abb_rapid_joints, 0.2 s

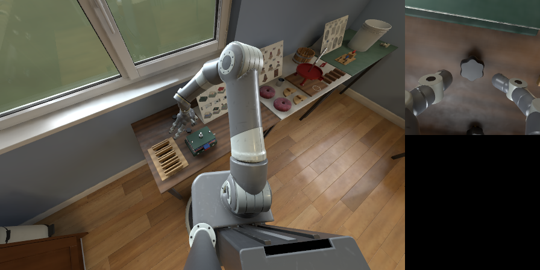R joints 2 48 31 104 -50 45 -83, 558 200 805, 0 0 -100, -53 85 0, 54, tips 0 -40 176, 30 125 157, 0 37 178, -30 125 157. Torso joints 751. Base. Camera 7 150 1604, 51 -5 -86, -9 -100 0
MoveAbsJ [2.5,48.1,31.2,104.4,-50.1,44.9,-82.6], vmax, fine, tool0;
g_MoveTo 53.8;
Set_thumb [0.0,-39.8,175.7];
Set_index [30.3,124.7,157.0];
Set_middle [0.0,37.3,177.7];
Set_ring [-30.3,124.9,156.7];
Set_torso [751.0];
Set_base [0.0,0.0,0.0];

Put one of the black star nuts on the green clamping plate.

MoveAbsJ [1.6,49.9,30.0,104.1,-50.8,43.0,-81.1], vmax, fine, tool0;
g_MoveTo 53.4;
Set_thumb [0.0,-39.9,175.6];
Set_index [30.3,124.9,156.9];
Set_middle [0.0,37.4,177.5];
Set_ring [-30.3,124.6,157.6];
